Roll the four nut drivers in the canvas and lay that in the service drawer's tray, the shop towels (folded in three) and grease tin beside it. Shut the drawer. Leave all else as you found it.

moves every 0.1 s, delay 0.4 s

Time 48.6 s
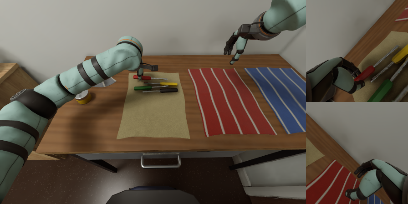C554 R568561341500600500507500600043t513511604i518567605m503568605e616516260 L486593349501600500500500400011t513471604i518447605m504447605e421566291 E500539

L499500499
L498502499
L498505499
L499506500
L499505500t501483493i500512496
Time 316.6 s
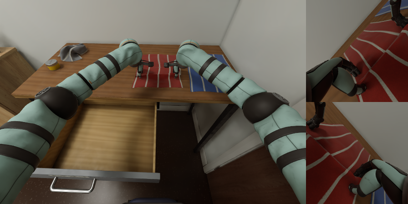C551 R530600376500600501503499600021t513525603i518557605m504560605e574564292 L483600378500600501496501400027t513479604i517440605m503438604e437561295 E500536

Rt500493501 Lt500505500m500498500
Rt500491501i500504501m500501501 Lt500506500
Rt500491501 Lt500507500i501498500
Rt500491501i500503501
R500502499t500495501i500501500m499500500 Lt500503501i501500500
Rt500502500i500498500m500499500 Lt500498500i500502500
Rt500508499i500495499m500498499 Lt501493499i500505499m500502500
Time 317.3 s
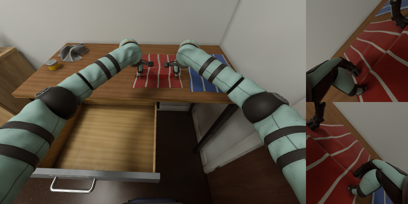C551 R530600376500600501503499600028t513520604i518560605m504561605e574564292 L483600378500600501496501400032t513483604i517438605m503437605e437561295 E500536

Rt501513498i500492498m500496499 Lt501488498i499508499m500504500
Rt501513497i500493498 L500501499t501488498i500507499
Rt501510498i500494499m500497500 L500501499t501489498i500507499m500504499
Rt500506499i500496500m500497500 Li500505499m500504500
Rt500504499i500497500m500497500 L499501497i500504499m500504500
R501501498i500497500m500497500 L499501497t499500500i500502500m500502500
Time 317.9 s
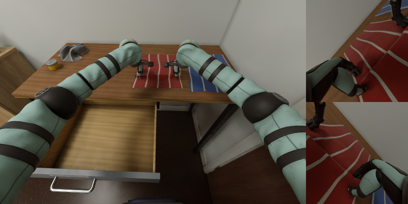C551 R530600376500600501503499600016t513527603i518554604m503558604e574564292 L483600378500600501496501400020t513475603i517444605m504439605e437561295 E500536

Rt500499500i500499500 Lt499502501i500500501
R500502498t499496502i500501501m500500501 L500502499t499504502i500499501m500500501
Rt499495502i500502501
Lt500503501i500498501
Rt500497501 Lt500503501
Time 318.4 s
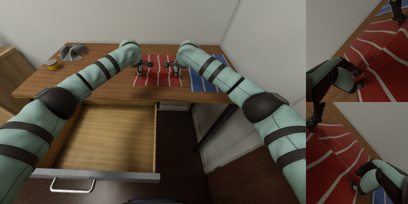C551 R530600376500600502503498600006t514533601i518550604m503554604e574564292 L483600378500600501496501400011t513470602i518448604m504444604e437562294 E500536

Rt500495502i500502501 Lt500505501i500497501
Ri500503501m500499501 Lm500501501
Ri500502501m500500501 Li500498501m500500501
Rt500498501 Lm500499501
Rt500504499i500497499m500499499 Lt500497500i500502500m500501500
R500502499t501509497i500494498m500497499 Lt501491498i500505498m500502499
Rt501510497i500493498 Lt501488497i500507498m500503499
Rt501508497i500494498m500497499 Li500506498m500503499
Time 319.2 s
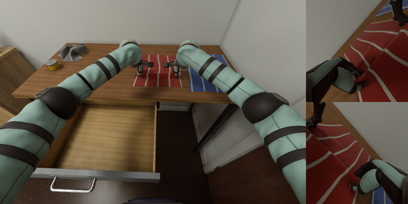C551 R530600376500600502503498600011t513529604i518552605m503554605e574564292 L483600378500600501496501400015t513474604i517448605m504445605e437561295 E500536

R501502499
Rt500505498m500498500 Li500506499m500502500
Lt501493498
R500502499
Rt500506498 Lt501493498i499507498m500502500
Ri499496499 Lt501493498
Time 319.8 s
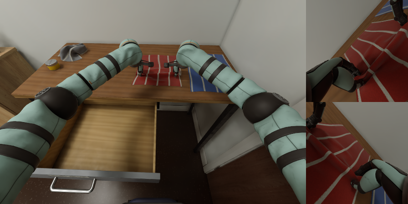C551 R530600376500600502503498600001t514535602i518547603m503550604e574564292 L483600378500600501496502400004t513467602i518451605m504449604e437562295 E500536

hold
Rm500499500 Lt501493498i500506498m500502500
Li500507498
R501503499
Ri500495499m500499500 L500503498t501493497
Lt501492497i499508497m500502499
hold
Rt501507498m500499500
hold
L499503499
R501501499i500495498 L499502499
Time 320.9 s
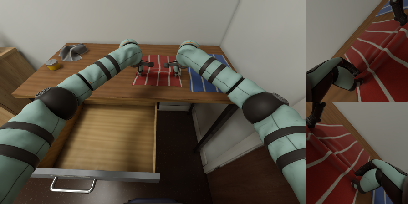C551 R530600376500600502503498600000t513535602i517547604m503548604e574564292 L484600378500600502496502400000t513465603i517453605m504451604e437562295 E500536

R501499499t501507497i500494498m500499499 L499499499
R501495499 L499495499
R500490499m500499500 L499490498
R500484498499500500500 L499484497
R500480497 L499481497
R500477498 L500478498499500501500
R500475498t501507498 L500475498
R500473499499500500500 L500472498
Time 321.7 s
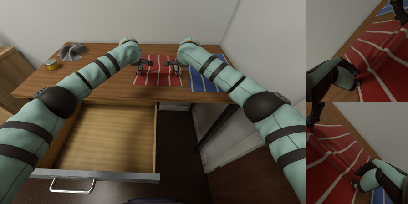C551 R530598376500600501503499600000t513536602i518547604m503548603e574562292 L483598377500600501496501400000t513465603i517453605m504451604e436560294 E500536

R499471499 L500471498
R499469497m500499500 L500469498
R500468496t501507497 L499468496
R500466495i499493497m500498499 L499466494
R500464493 L500464493
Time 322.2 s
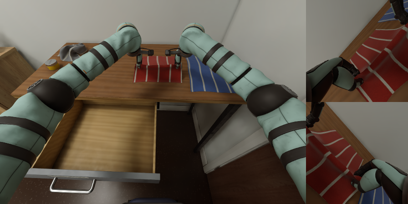C551 R531585376500600499503501600000t513537602i518547604m503548604e573555293 L483585377499600500496500400000t513465603i517453605m504451604e437553295 E500536

R499464491 L499464491
R499465490 L498465490
R499468489 L499469489
R499473488 L499473487
R498478486 L498477485e495488499
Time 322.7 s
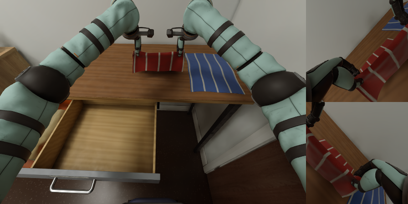C551 R530567374500600499503501600000t513537602i517547604m503547604e572546294 L483567376499600500496500400000t513465603i517453605m504451604e438544296 E500536

R496481483 L496481484
R493483479 L492483480499500500500
R489484475 L489485475
R486485472499501500500e503490498 L486486472
R484487470 L484486470
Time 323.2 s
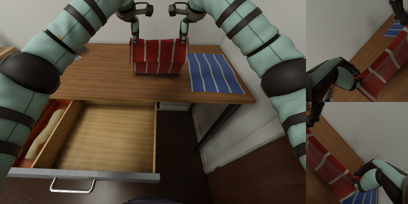C551 R529552368500600500503500600000t513537602i517547604m503547604e574540293 L482552370499600500496500400000t513465603i517453605m504451604e434537295 E500536

R482488468 L482488469499501500500
R482489467 L481490468
R481492468 L481492469
R481495469 L481495470
R480497471 L480497471
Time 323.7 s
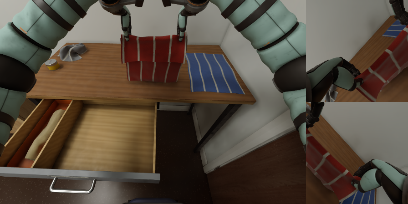C551 R523545354500600500504500600000t513537602i517547604m503547604e576534292 L476545356499600501496500400000t513465603i517453605m504451604e420536292 E500536

R479498472500501500500 L479498472
R477499471 L477499472
R474500470499500500500 L474500470
R472500470 L472501470
R471501470e479492501 L471501470
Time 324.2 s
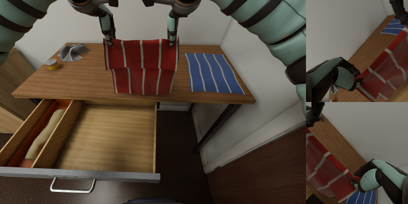C551 R512542338500600500505500600000t513537602i517547604m503547604e575527291 L465542340499600500496500400000t513465603i517453605m504451604e404534285 E500536

R472501471 L471501471e472504474
R473501472 L473501472
R476502474 L476503475499500500500
R479502476 L479503477
R484503480 L483503479
